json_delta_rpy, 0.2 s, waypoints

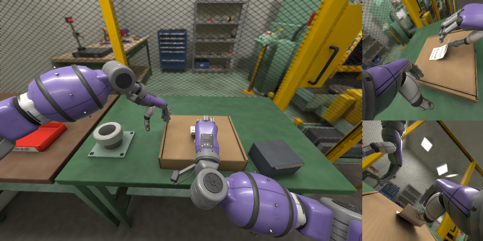R 531 -76 133, 81 -15 -57, 57 -2 82, 21, tips 15 29 124, 21 64 126, 4 65 126, -12 65 122. L 574 90 125, -7 5 -100, -68 73 9, 71, tips 15 -3 125, 21 -90 125, 4 -90 125, -13 -91 122. Base. Head 0 39. Camera 176 0 462, 78 0 -63, 0 -100 0

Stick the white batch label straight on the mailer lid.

{"right": {"position": {"x": -5.6, "y": -0.3, "z": -15.9}, "rotation": {"roll": -0.1, "pitch": 0.1, "yaw": 0.0}, "grip": 0.21, "thumb": {"thumb_x": 0.6, "thumb_y": 0.2, "thumb_z": 0.5}, "index": {"index_x": -0.1, "index_y": 0.6, "index_z": -0.1}, "middle": {"middle_x": 0.0, "middle_y": -0.1, "middle_z": 0.0}, "ring": {"ring_x": 0.1, "ring_y": -0.4, "ring_z": -0.8}}, "left": {"position": {"x": 0.1, "y": -0.1, "z": -1.1}, "thumb": {"thumb_x": 0.0, "thumb_y": 0.1, "thumb_z": -0.5}, "index": {"index_x": 0.0, "index_y": -0.2, "index_z": 0.0}, "middle": {"middle_x": 0.0, "middle_y": -0.2, "middle_z": 0.0}, "ring": {"ring_x": 0.5, "ring_y": 0.3, "ring_z": 0.0}}}
